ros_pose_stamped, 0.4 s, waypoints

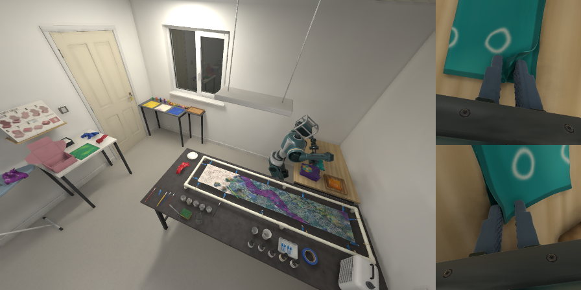R 406 67 823, 53 7 -84, 85 -1 53, 16. L 424 314 823, 34 -61 -71, -90 1 -44, 16. Base. Camera -397 -1627 2221, -24 71 -66, 93 37 6
right_pose: {position: {x: 0.4059, y: 0.0671, z: 0.8229}, orientation: {x: 0.676, y: 0.683, z: 0.220, w: 0.171}}
right_gripper: {position: 0.0164}
left_pose: {position: {x: 0.4242, y: 0.3135, z: 0.8228}, orientation: {x: 0.598, y: -0.707, z: 0.371, w: 0.074}}
left_gripper: {position: 0.0159}
base: {forward: 0.0000, left: 0.0000, turn_left: 0.000}

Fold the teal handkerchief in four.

right_pose: {position: {x: 0.3961, y: 0.0664, z: 0.8248}, orientation: {x: 0.677, y: 0.682, z: 0.219, w: 0.169}}
right_gripper: {position: 0.0167}
left_pose: {position: {x: 0.4162, y: 0.3204, z: 0.8239}, orientation: {x: 0.599, y: -0.706, z: 0.370, w: 0.076}}
